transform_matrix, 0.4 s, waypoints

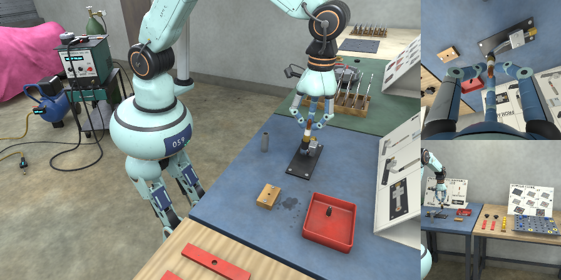R 521 57 162, 0 0 -100, 72 69 -1, 18, tips 0 -17 147, 15 8 146, -14 9 146. Base. Camera 701 -571 518, -54 64 -55, 78 62 -4
matrix: -0.689 0.725 -0.004 0.521 0.725 0.689 -0.004 0.057 0.000 -0.005 -1.000 0.162; gripper: 0.018; thumb: 0.000 -0.017 0.147; index: 0.015 0.008 0.146; middle: -0.014 0.009 0.146
base: 0.000 0.000 0.000

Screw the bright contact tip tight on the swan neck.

matrix: -0.986 -0.166 0.002 0.521 -0.166 0.986 -0.004 0.057 -0.001 -0.004 -1.000 0.162; thumb: 0.000 -0.017 0.146; index: 0.014 0.008 0.146
